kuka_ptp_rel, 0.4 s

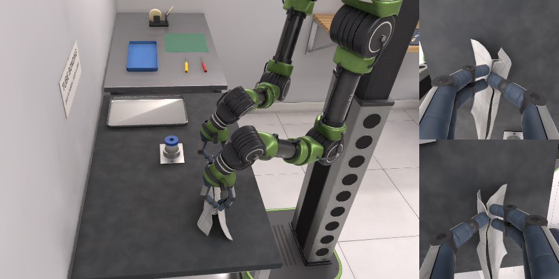R joints -53 17 96 -32 -89 -129, 434 159 126, -2 1 -100, -100 7 2, 1, tips 0 -9 143, 12 9 145, -12 9 145. L joints 25 -3 122 18 -84 154, 449 361 127, -3 0 -100, 100 -7 -3, 0, tips 0 7 143, 12 -8 145, -12 -8 145. Torso joints 709. Base. Camera 616 1111 949, -14 -78 -61, -99 13 5

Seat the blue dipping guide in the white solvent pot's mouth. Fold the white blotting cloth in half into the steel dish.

R: PTP_REL {A1 -0.25, A2 4.32, A3 6.40, A4 -1.22, A5 -8.64, A6 -5.64}
R: GRIP(0.0)
L: PTP_REL {A1 0.22, A2 5.63, A3 7.41, A4 0.62, A5 -11.54, A6 3.90}
